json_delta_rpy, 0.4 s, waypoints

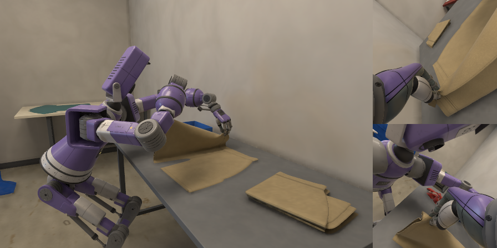R 371 -2 1037, -10 18 -98, -50 84 20, 0, tips 14 36 124, 22 48 125, 3 48 125, -12 47 122. L 695 209 900, 19 14 -97, -59 81 0, 0, tips 16 -40 125, 21 -56 126, 5 -53 125, -13 -47 121. Base. Camera 552 -1199 1273, -5 97 -22, 100 5 -1

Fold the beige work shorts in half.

{"right": {"position": {"x": 0.1, "y": -0.7, "z": 0.2}, "rotation": {"roll": 0.1, "pitch": 0.0, "yaw": 0.0}, "thumb": {"thumb_x": 7.0, "thumb_y": 42.0, "thumb_z": -23.0}, "index": {"index_x": -4.3, "index_y": -24.0, "index_z": -13.4}, "middle": {"middle_x": 2.4, "middle_y": -12.2, "middle_z": -7.5}, "ring": {"ring_x": 0.0, "ring_y": 0.8, "ring_z": 0.0}}, "left": {"position": {"x": 0.3, "y": -0.5, "z": 0.0}, "rotation": {"roll": 0.1, "pitch": 0.0, "yaw": 0.0}, "thumb": {"thumb_x": 5.1, "thumb_y": -42.3, "thumb_z": -24.9}, "index": {"index_x": -1.2, "index_y": 25.8, "index_z": -12.5}, "middle": {"middle_x": 0.1, "middle_y": 13.4, "middle_z": -7.3}, "ring": {"ring_x": 0.0, "ring_y": 0.1, "ring_z": 0.0}}, "base": {"forward": 39.4, "left": -64.3, "turn_left": 0.0}}
